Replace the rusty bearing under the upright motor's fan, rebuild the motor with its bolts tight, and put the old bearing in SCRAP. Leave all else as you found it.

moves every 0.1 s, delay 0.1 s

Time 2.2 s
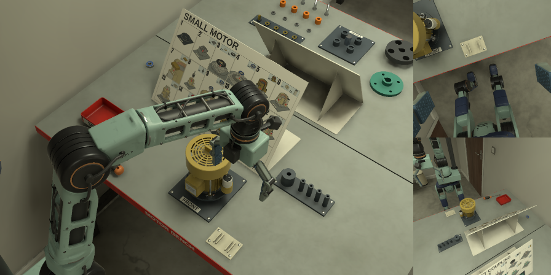C552 R524769428500600500572500431138e446691385

B541483500
B548481500
B547481500
B540483500
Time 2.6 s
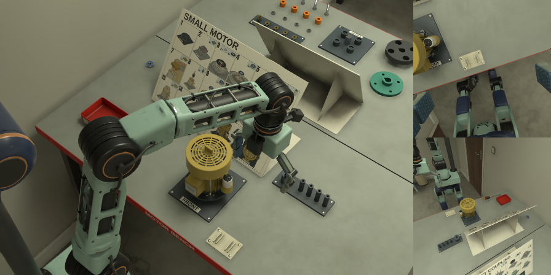C552 R539770435500600500572500431138e462691392

B528488500
B512495500
hold
hold
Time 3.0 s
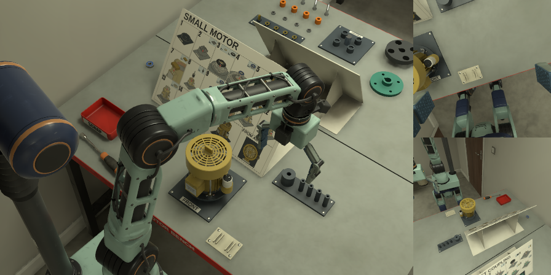C552 R553770441500600500572500431138e475691398

hold
hold
hold
hold
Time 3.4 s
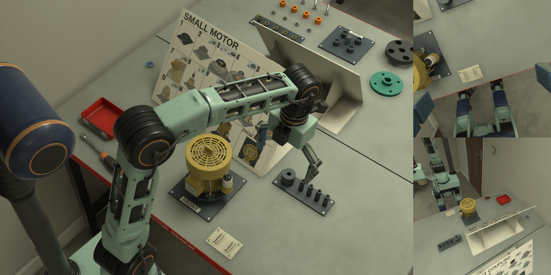C552 R552769440500600500572500431138e474691397

R489500511500507500500
R477500523500515500500
R464500535500521500500
R458499541500526500500
